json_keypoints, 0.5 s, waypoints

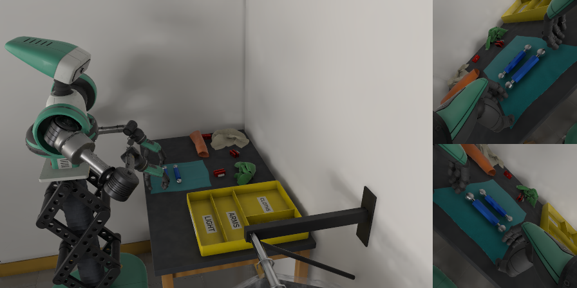R 336 -29 26, -1 1 -100, 98 21 -1, 40, tips 15 20 124, 21 75 125, 4 75 125, -12 75 121, -27 77 109. L 341 175 26, -1 0 -100, -98 20 1, 40, tips 15 -19 125, 21 -74 126, 4 -74 125, -13 -75 122, -27 -76 110. Base. Camera 329 -1633 1069, 16 87 -47, 98 -19 -3
{"right": {"points": [338.1, -30.3, 145.9, 307.0, -35.7, 26.3, 365.6, -23.1, 25.6], "thumb": [15.1, 19.8, 123.8], "index": [20.6, 74.6, 125.0], "middle": [3.8, 74.9, 124.8], "ring": [-12.4, 75.4, 121.4], "little": [-27.4, 76.8, 109.0]}, "left": {"points": [341.8, 174.5, 145.5, 311.7, 181.1, 25.8, 369.9, 169.0, 25.2], "thumb": [14.8, -19.4, 124.6], "index": [20.6, -73.7, 125.7], "middle": [4.1, -74.0, 125.2], "ring": [-12.7, -74.8, 121.7], "little": [-27.3, -76.4, 109.5]}, "base": [0.0, 0.0, 0.000]}

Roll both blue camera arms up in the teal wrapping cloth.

{"right": {"points": [340.9, -30.4, 136.3, 309.8, -35.8, 16.7, 368.3, -23.1, 16.0], "thumb": [15.2, 19.5, 123.9], "index": [20.6, 74.2, 125.0], "middle": [3.8, 75.2, 124.8], "ring": [-12.4, 75.7, 121.4], "little": [-27.3, 77.0, 109.0]}, "left": {"points": [343.6, 174.2, 136.8, 313.6, 180.7, 17.0, 371.7, 168.7, 16.5], "thumb": [14.8, -19.7, 124.4], "index": [20.6, -73.8, 125.6], "middle": [4.1, -74.1, 125.1], "ring": [-12.7, -74.9, 121.7], "little": [-27.3, -76.5, 109.5]}, "base": [0.1, 0.0, 0.000]}
